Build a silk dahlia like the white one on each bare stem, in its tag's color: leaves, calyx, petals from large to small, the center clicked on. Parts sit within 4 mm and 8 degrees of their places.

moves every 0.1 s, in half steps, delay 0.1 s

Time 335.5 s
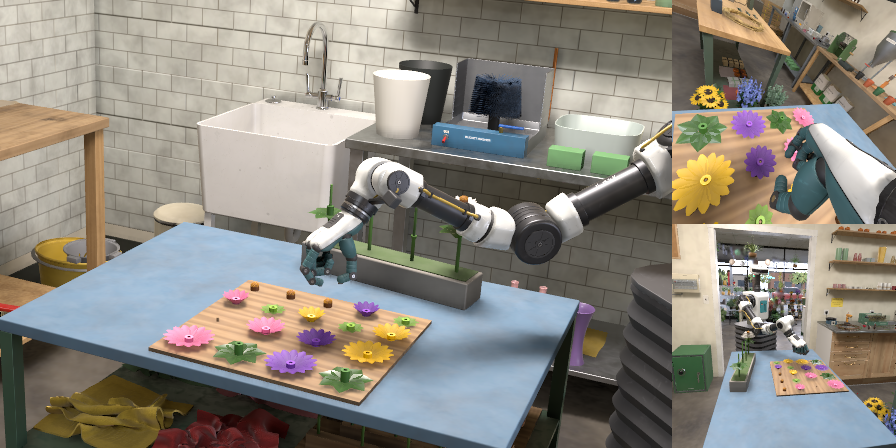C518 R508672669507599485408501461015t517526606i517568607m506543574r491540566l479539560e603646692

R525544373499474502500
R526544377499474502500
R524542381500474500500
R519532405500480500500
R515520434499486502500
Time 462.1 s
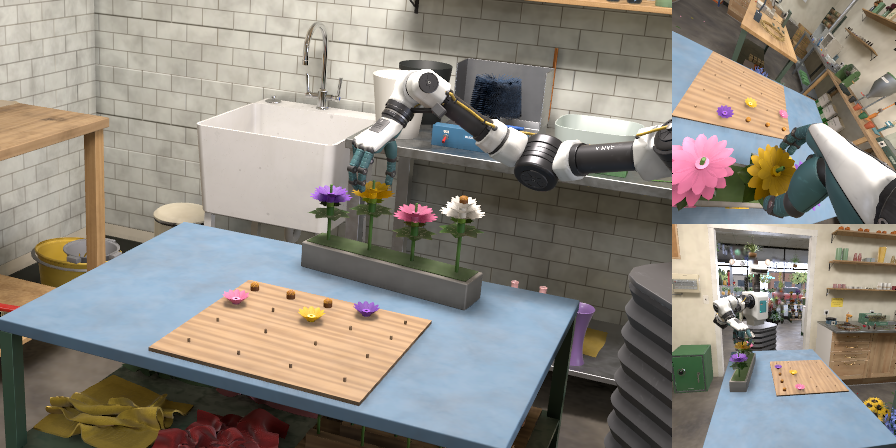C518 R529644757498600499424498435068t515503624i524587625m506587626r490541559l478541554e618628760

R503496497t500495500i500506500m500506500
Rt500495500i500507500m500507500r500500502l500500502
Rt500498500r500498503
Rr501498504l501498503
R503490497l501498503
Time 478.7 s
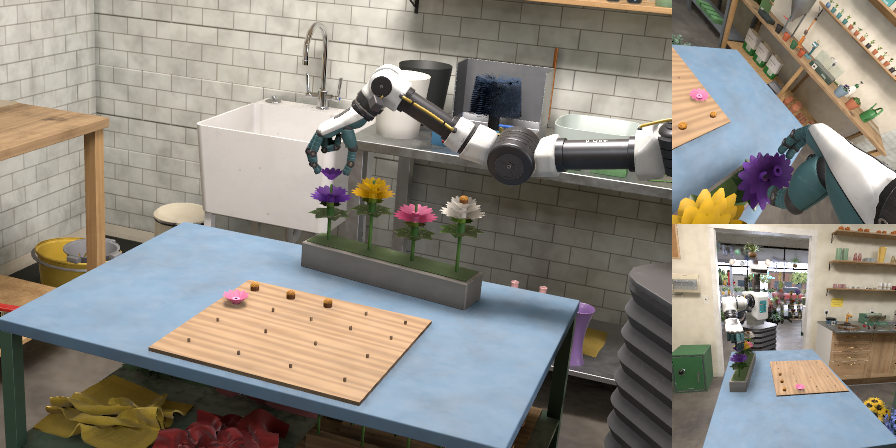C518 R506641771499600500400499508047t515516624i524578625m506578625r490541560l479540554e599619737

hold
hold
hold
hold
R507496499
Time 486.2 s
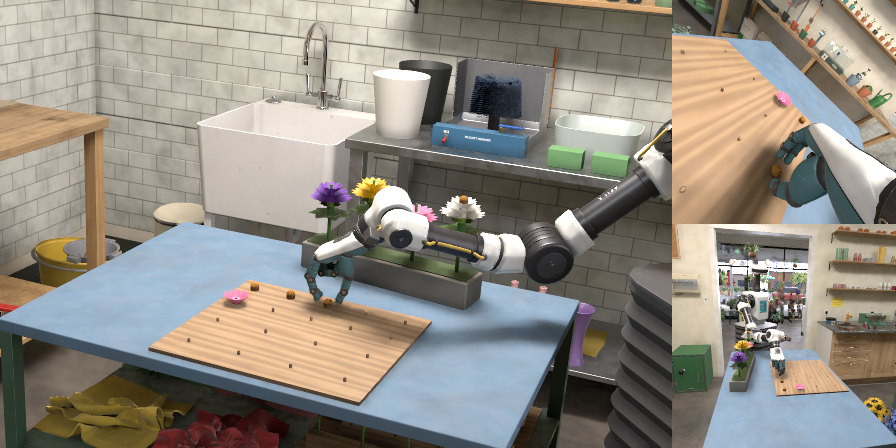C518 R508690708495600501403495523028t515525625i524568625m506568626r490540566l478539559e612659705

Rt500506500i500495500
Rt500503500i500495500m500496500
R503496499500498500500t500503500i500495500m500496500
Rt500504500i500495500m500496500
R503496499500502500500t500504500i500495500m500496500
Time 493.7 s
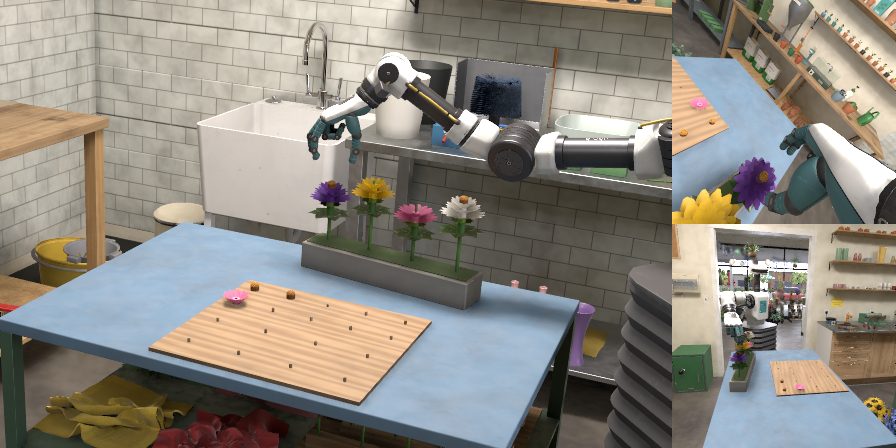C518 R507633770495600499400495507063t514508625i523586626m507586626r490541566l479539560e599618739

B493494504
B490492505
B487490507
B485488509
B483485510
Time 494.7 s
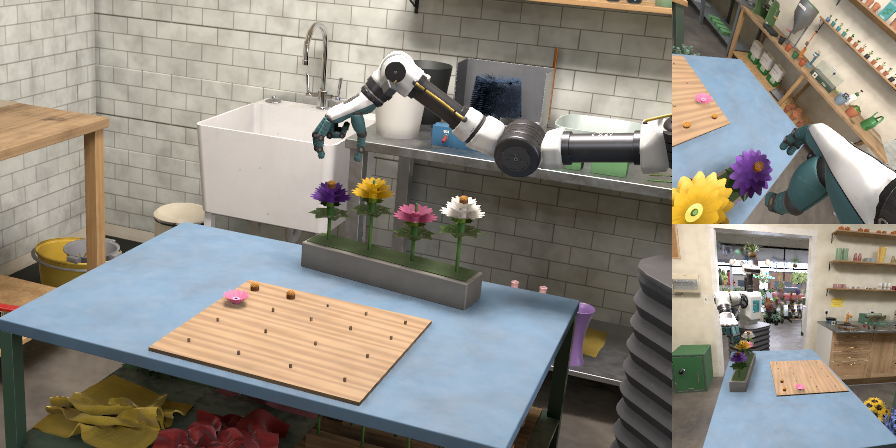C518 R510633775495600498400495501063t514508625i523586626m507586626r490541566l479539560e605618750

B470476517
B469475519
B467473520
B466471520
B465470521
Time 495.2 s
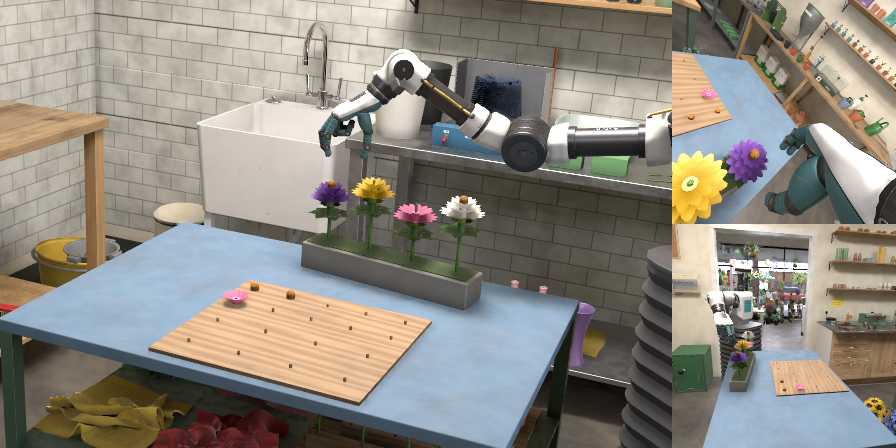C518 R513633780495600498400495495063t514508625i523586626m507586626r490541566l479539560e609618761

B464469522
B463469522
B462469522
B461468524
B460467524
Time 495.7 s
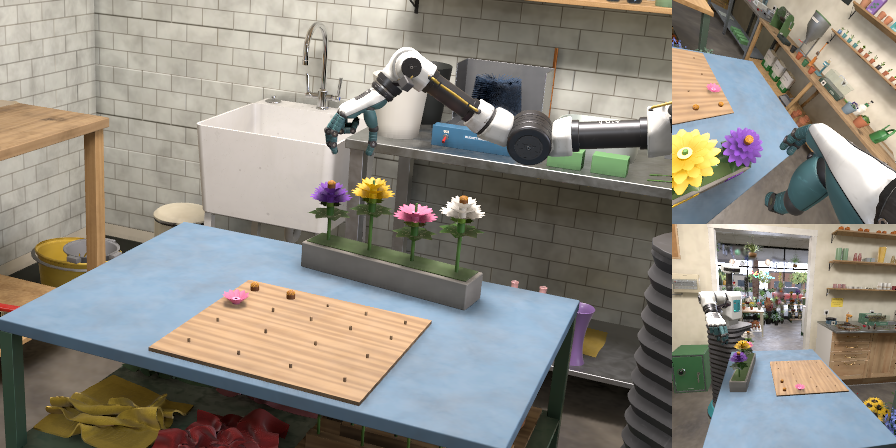C518 R517634788496600498401495487063t514508625i523586626m507586626r490541566l479539560e614618776

B460466524
B460466524
B461467524
B461467523
B461467523
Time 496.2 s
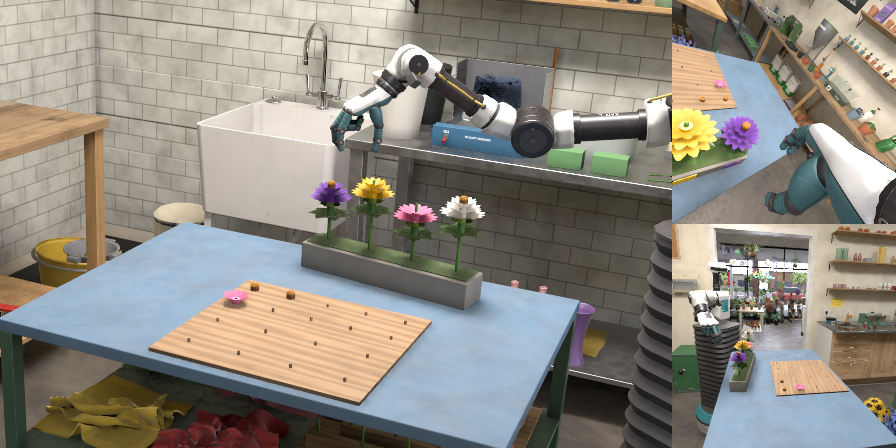C518 R520634796496600497403495478063t514508625i523586626m507586626r490541566l479539560e618618792

B461468523
B462469523
B464470522
B464470521
B465471520
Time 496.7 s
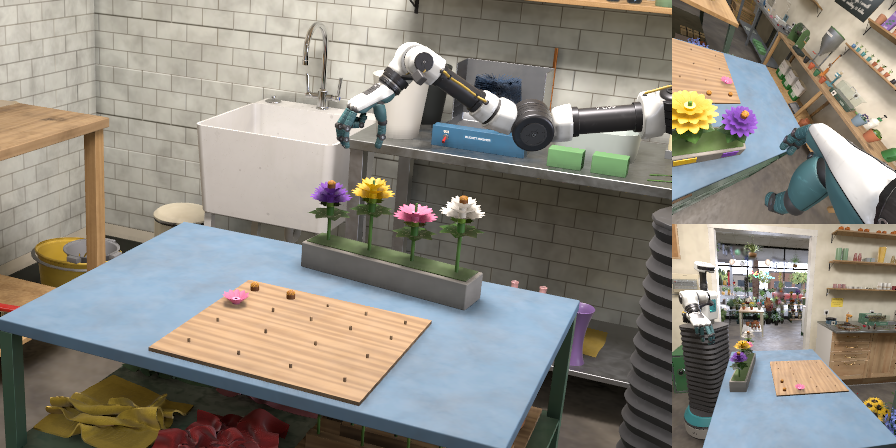C518 R523633804496600497405495470063t514508625i523586626m507586626r490541566l479539560e620618808

B467472520
B469473520
B470475518
B471476517
B474478515
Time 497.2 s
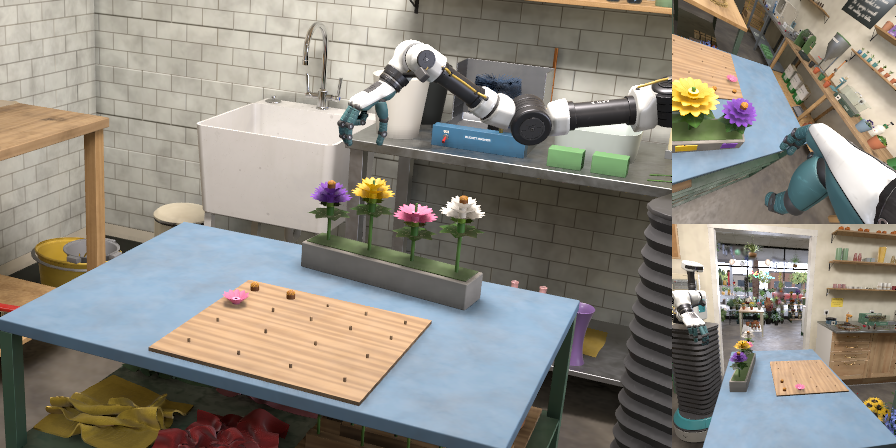C518 R524633811496600497407495463063t514508625i523586626m507586626r490541566l479539560e621618822

B477481514
B478482513
B480484512
B482486510
B485488509
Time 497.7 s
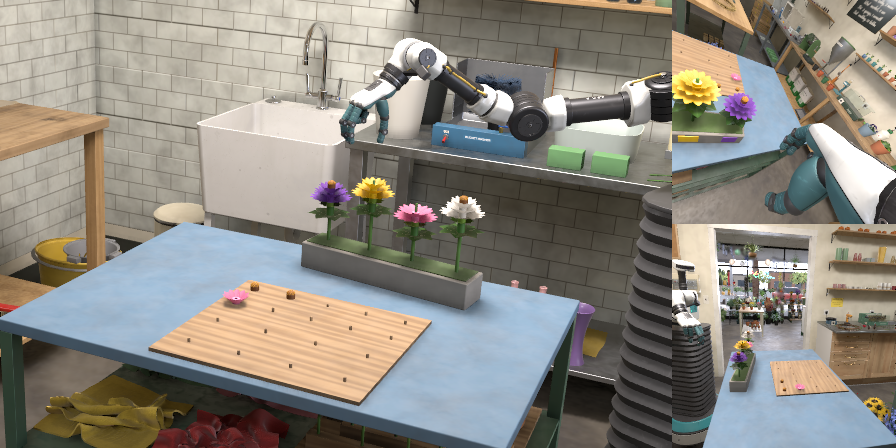C518 R525633816496600496409495458063t514508625i523586626m507586626r490541566l479539560e621618832

B487489508
B490491506
B492494505
B495496503
hold
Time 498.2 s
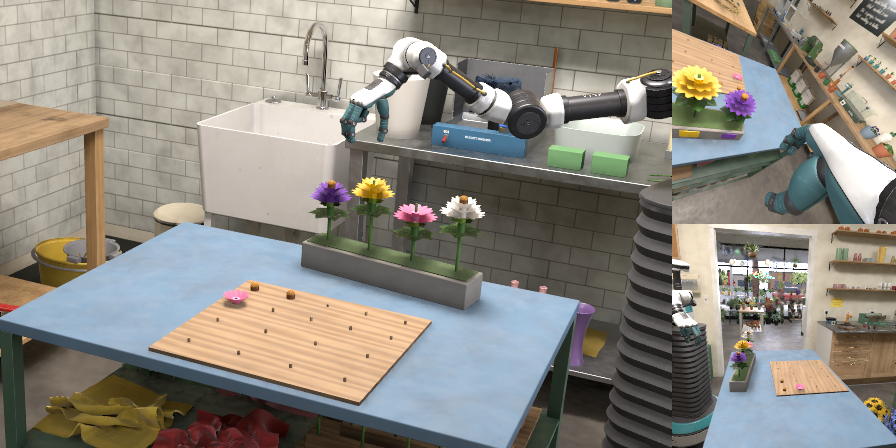C518 R525634818497600496410495456063t514508625i523586626m507586626r490541566l479539560e621618837

B499499501
B498498503
B496495506
B495492508
B493489511
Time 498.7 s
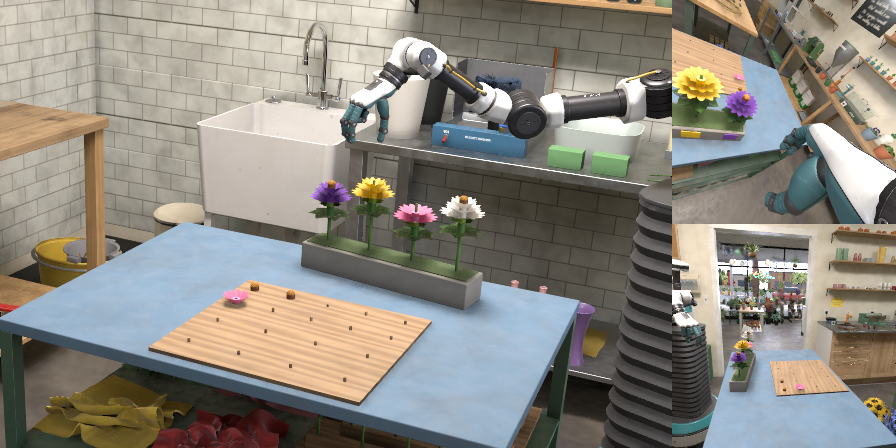C518 R525633817497600497411495455063t514508625i523586626m507586626r490541566l479539560e621618838

B491486513
B489484516
B488482518
B487480521
B485477523
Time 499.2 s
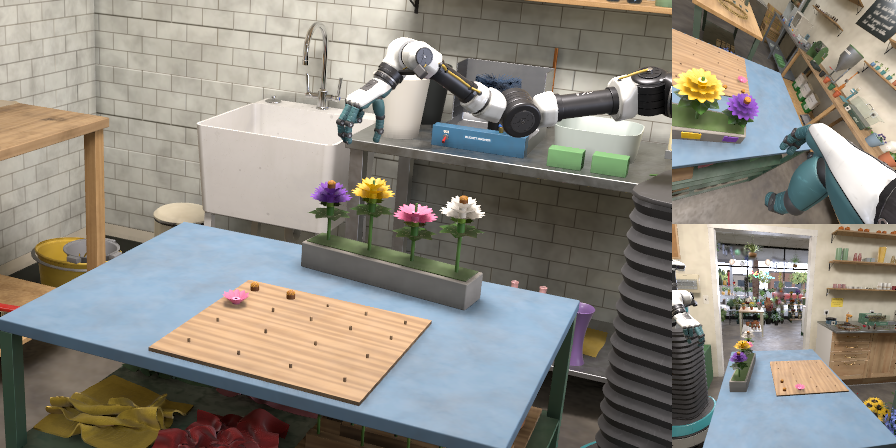C518 R523634816497600496413495451063t514508625i523586626m507586626r490541566l479539560e617618840

B484475526
B483473528
B481471529
B480469531
B479468533
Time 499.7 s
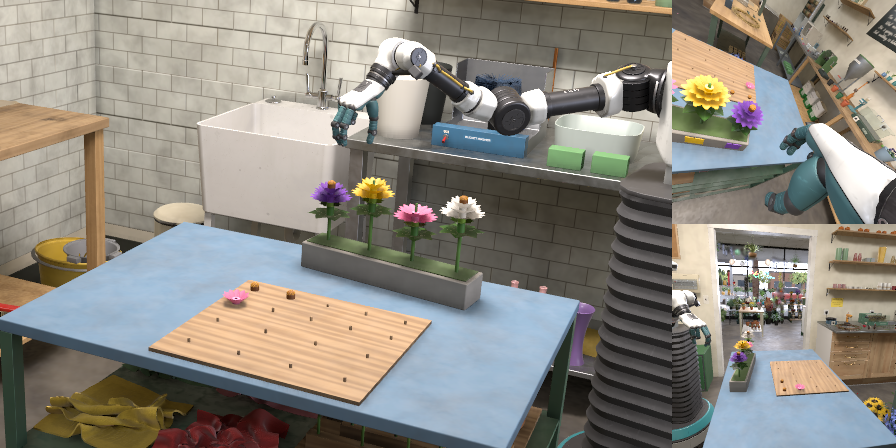C518 R519633810497600496418495444063t514508625i523586626m507586626r490541566l479539560e611618843

B478467534
B477465536
B477463538
B476462538
B475461539
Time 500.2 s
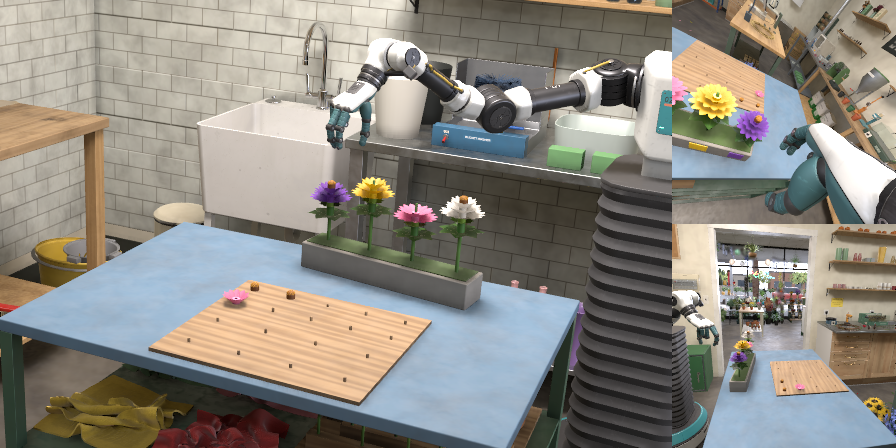C518 R515633802498600496426495433063t514508625i523586626m507586626r490541566l479539560e602618847

B475460540
B475460540
B474459541
B474460541
B475460541
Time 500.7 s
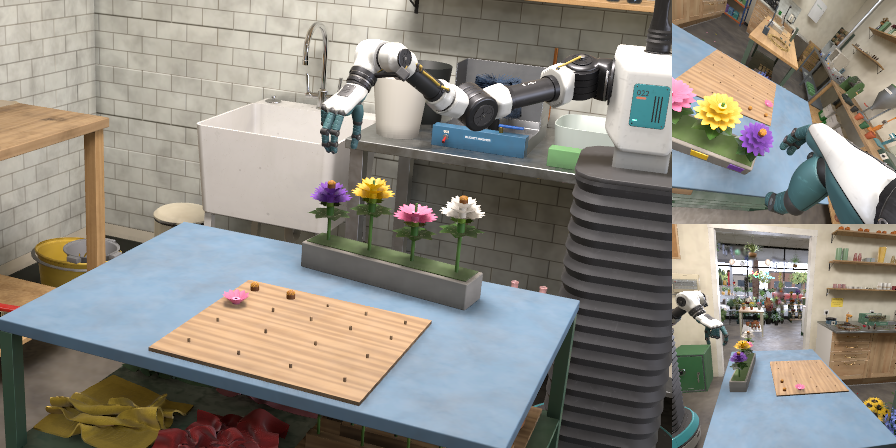C518 R512633794498600495435495424063t514508625i523586626m507586626r490541566l479539560e591618850

B474459541
B475459540
B475460540
B475461540
B475461540
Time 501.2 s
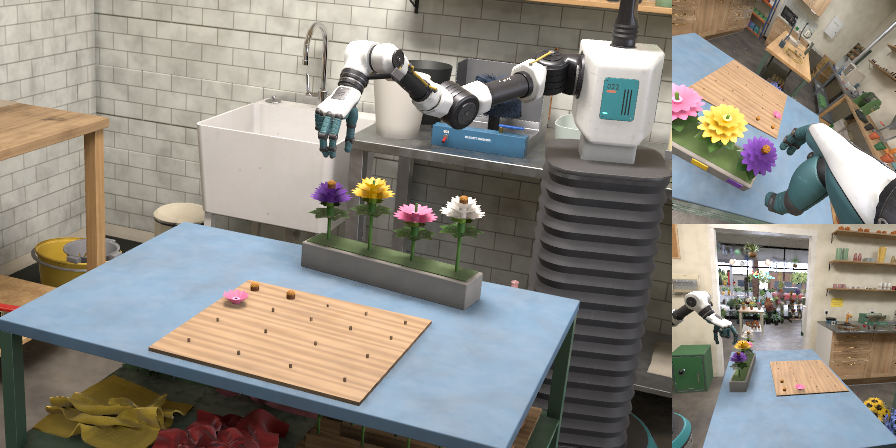C518 R509633784499600495449495414063t514508625i523586626m507586626r490541566l479539560e579618851

B476462539
B477464536
B477465535
B478466535
B479467534
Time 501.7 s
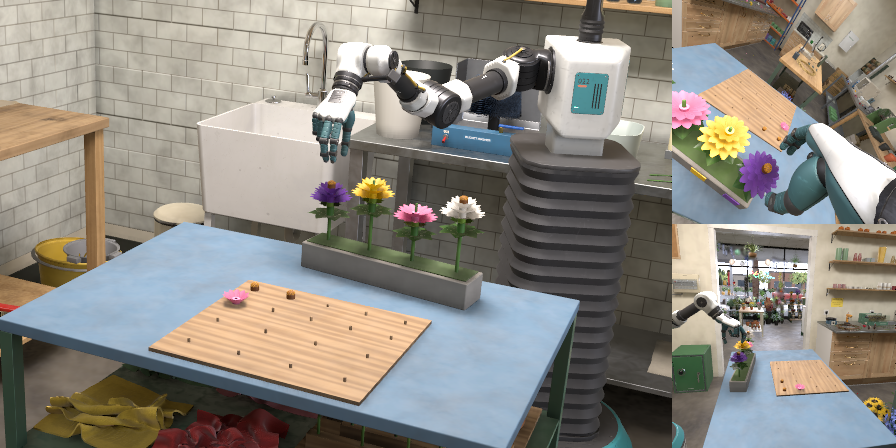C518 R508633775500600495460495409063t514508625i523586626m507586626r490541566l479539560e569618851

B480469531
B481471529
B483474527
B484475526
B485477523
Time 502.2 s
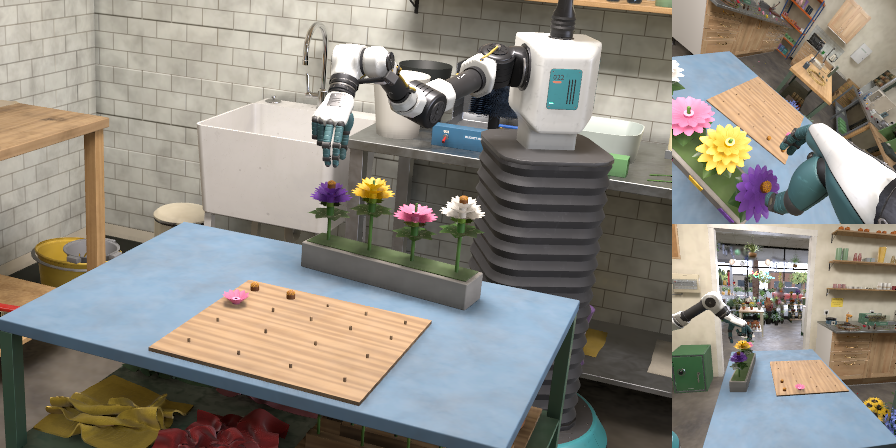C518 R509633767500600495471495404063t514508625i523586626m507586626r490541566l479539560e560618850

B487480521
B488482518
B490484516
B491487513
B493490511
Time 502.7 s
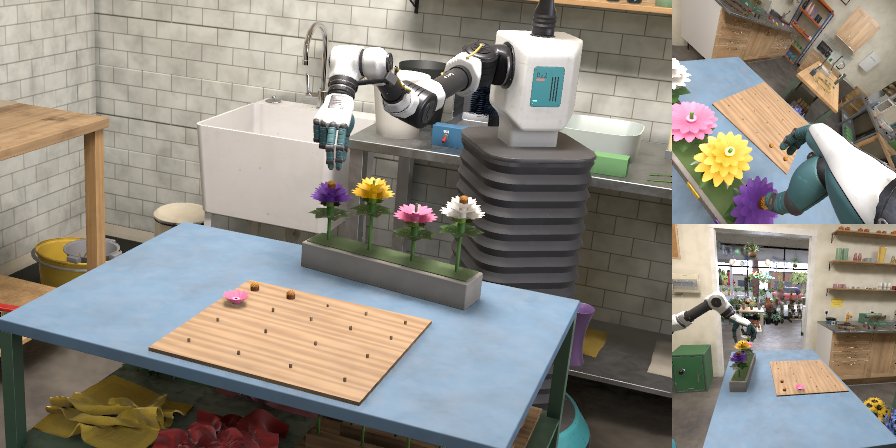C518 R509633761501600495479495402063t514508625i523586626m507586626r490541566l479539560e554618848

B494492509
B496494506
B498497503
B499499501
B499498501
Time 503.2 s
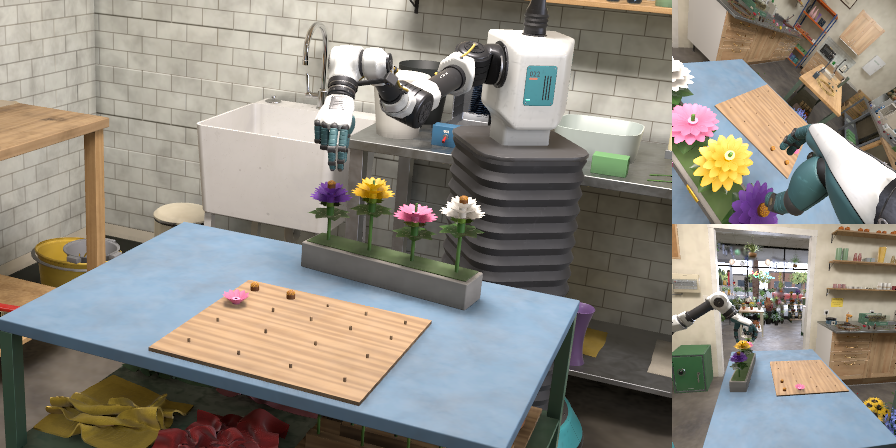C518 R510634760501600495481495402063t514508625i523586626m507586626r490541566l479539560e552618848

B499495503
B498491504
B497488505
B495486506
B495483508
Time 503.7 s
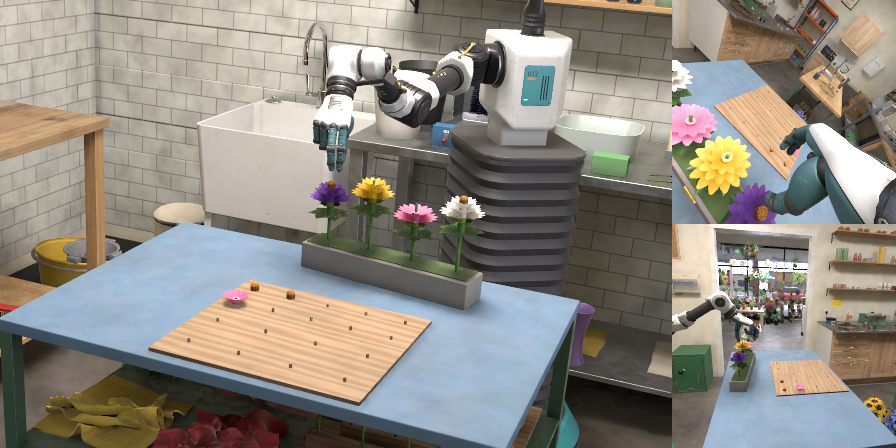C518 R509633758501600495482495402063t514508625i523586626m507586626r490541566l479539560e550617847

B494481510
B493477512
B491475512
B490473512
B489471514
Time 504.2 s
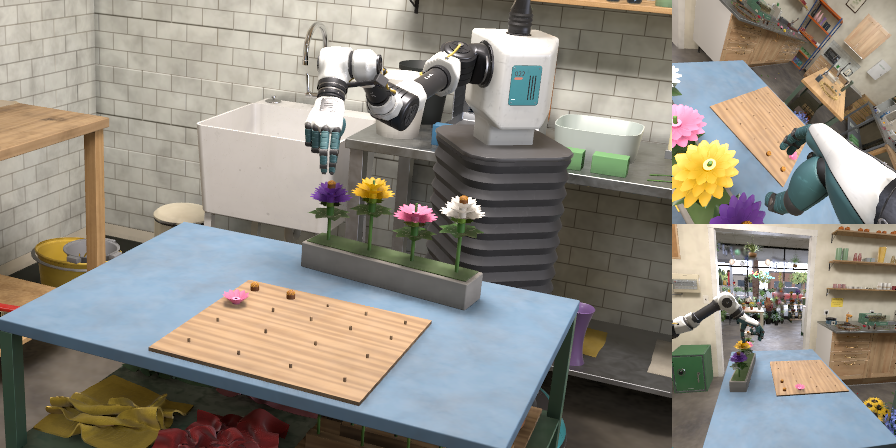C518 R504633753501600495486496401063t514508625i523586626m507586626r490541566l479539560e541618845

B489469515
B490467516
R509500500 B490465517
B491463518
R505502494 B490460519
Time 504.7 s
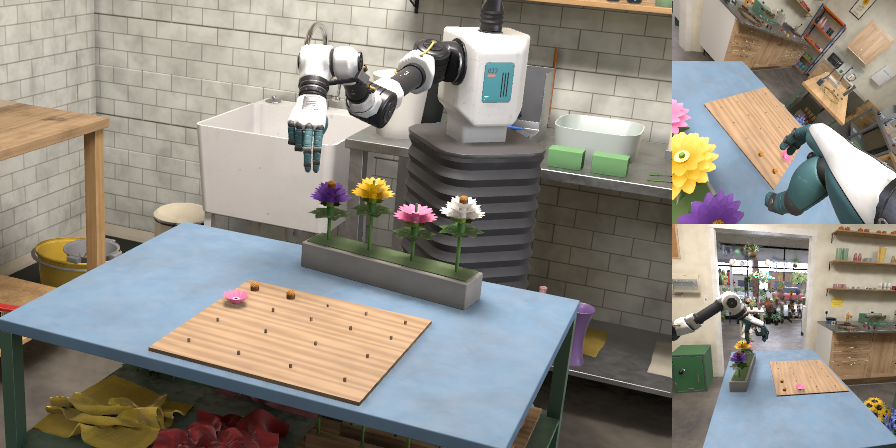C518 R496633750501600495491495401063t514508625i523586626m507586626r490541566l479539560e529618841

B490459520
B488457521
B487457521
B487455521
B487454522
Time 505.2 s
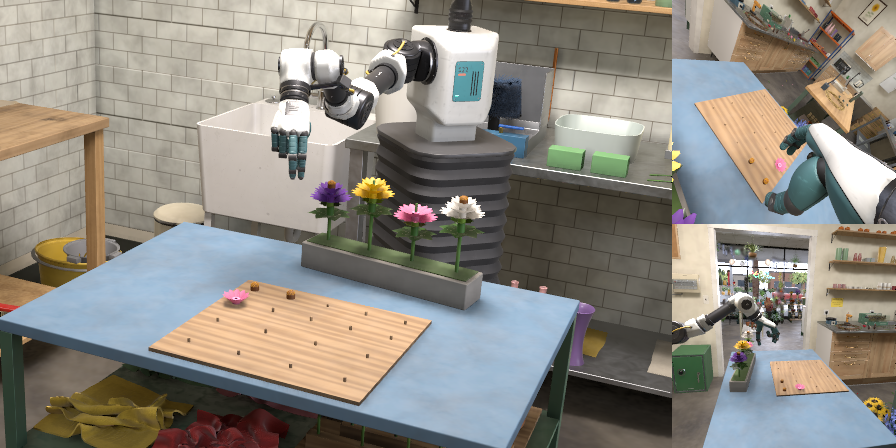C518 R487634740502600495499495400063t514508625i523586626m507586626r490541566l479539560e514618834

B487453522
B486453523
B486453523
B486453523
B486453522
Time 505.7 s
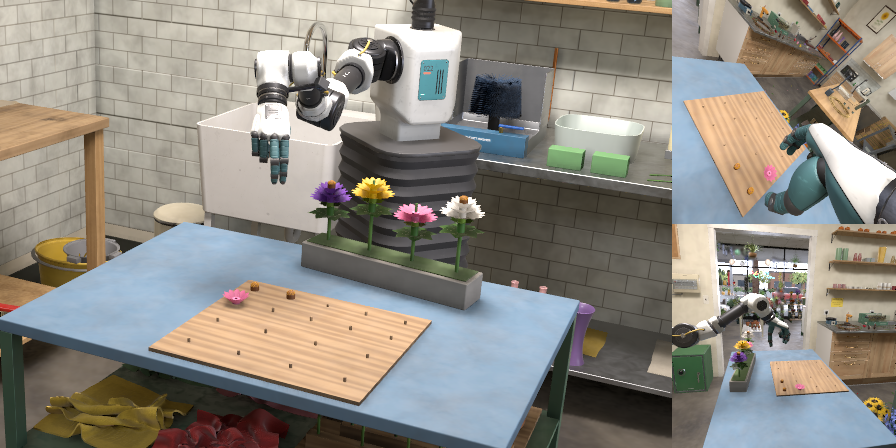C518 R478634729502600496507495400063t514508625i523586626m507586626r490541566l479539560e497618825

B486453522
B486453523
B487454523
B487454522
B487454521
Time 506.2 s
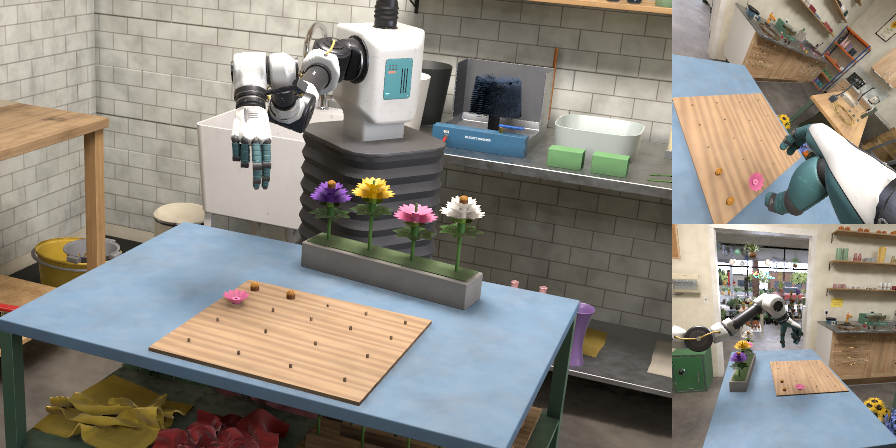C518 R469634718502600496515495401063t514508625i523586626m507586626r490541566l479539560e480618815

B487455521
B487457521
B488459520
B488460519
B489461519
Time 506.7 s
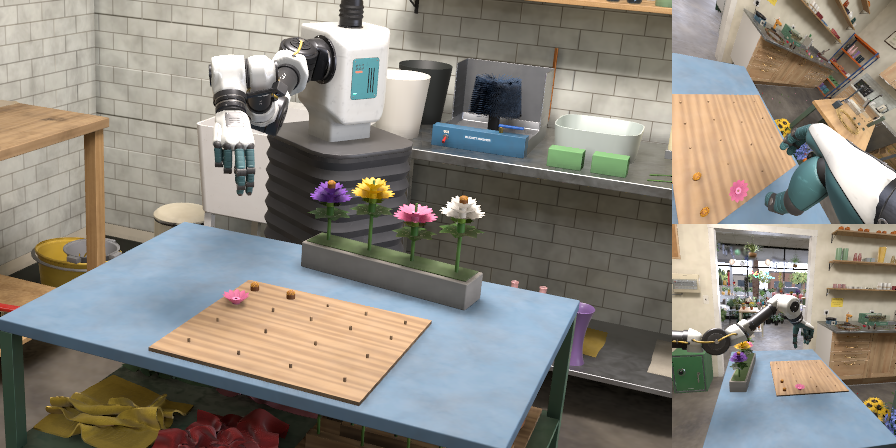C518 R462634707503600496523495403063t514508625i523586626m507586626r490541566l479539560e465618804

B489463518
B490465517
B490467516
B491470515
B491472513
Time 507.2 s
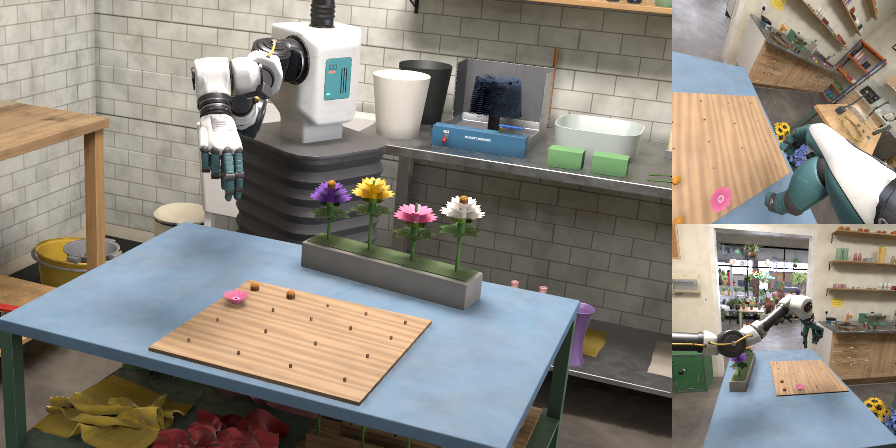C518 R457634698503600496528495404063t514508625i523586626m507586626r490541566l479539560e454618795

B492475512
B493477511
B494479510
B495482509
B496485508
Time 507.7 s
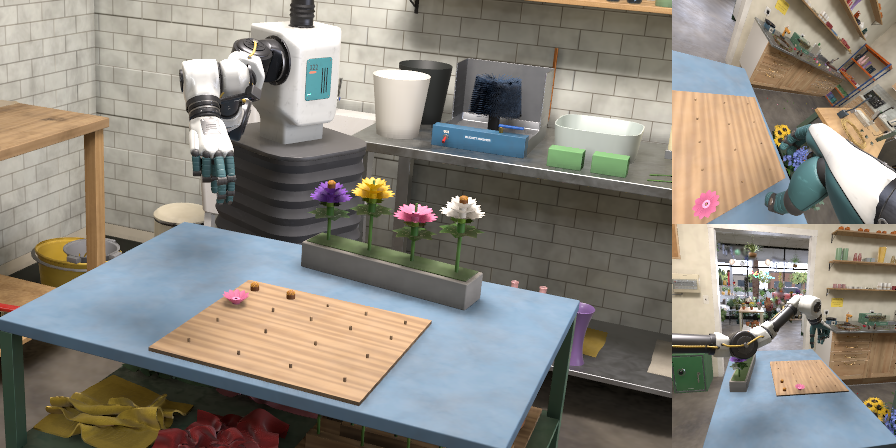C518 R454633690503600496533495406063t514508625i523586626m507586626r490541566l479539560e446618788

B496488506
B497490504
B498493503
B499496502
hold
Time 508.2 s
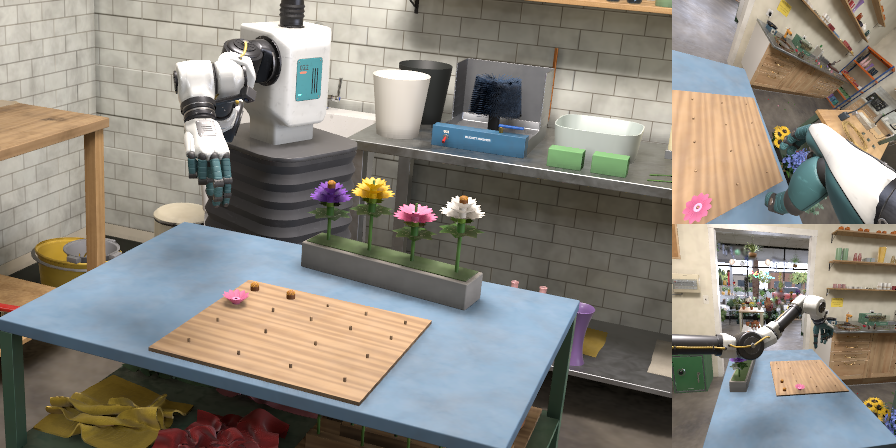C518 R452633687503600496535495406063t514508625i523586626m507586626r490541566l479539560e443618784

hold
hold
hold
hold
R502520514500504500500
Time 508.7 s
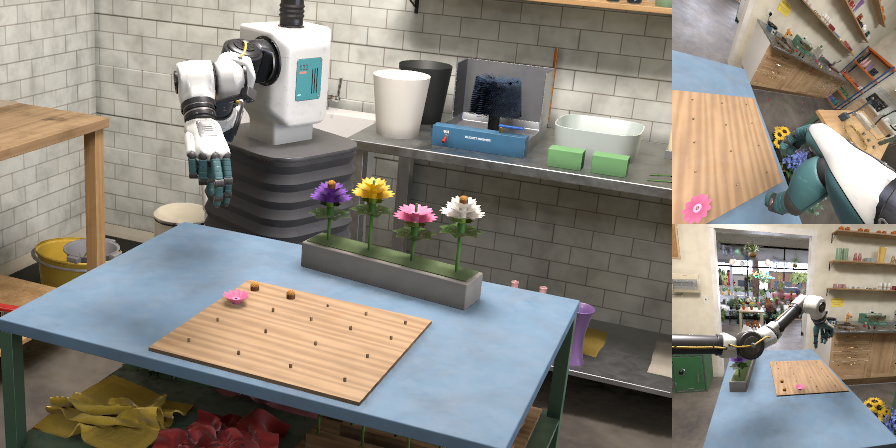C518 R453633687503600496535495406063t514508625i523586626m507586626r490541566l479539560e443618784

R511546525500508500500
R517578539502514501500
R519596544502516501500
R522614552504520502500
R523618555502520501500
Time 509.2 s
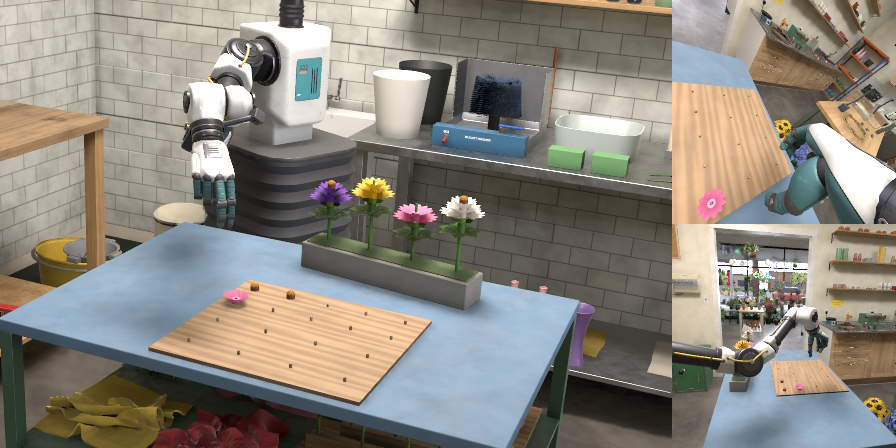C518 R455648693502600497527496404063t514508625i523586626m507586626r490541566l479539560e435634789

R525620556502520501500
R523614550502520501500
R517590539504516502500
R513564530502510501500
R508530517500506500500
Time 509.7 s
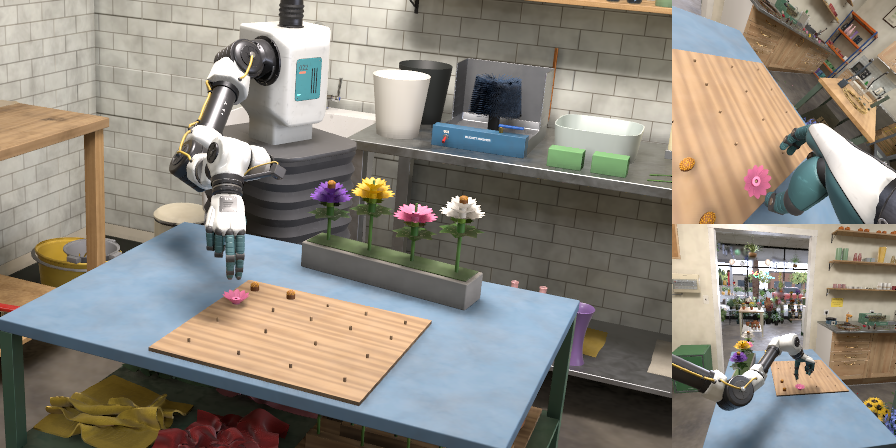C518 R460677705501600498510498401063t514508625i523586626m507586626r490541566l479539560e429652802

hold
hold
hold
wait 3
R502496501
hold
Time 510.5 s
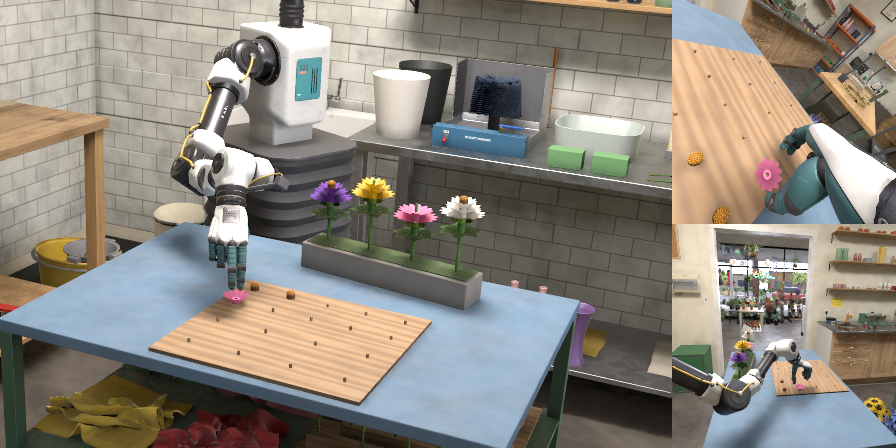C518 R461681706501600499508498400063t514508625i523586626m507586626r490541566l479539560e429655804

hold
hold
R498508504
R497522505502498501500
R499530506
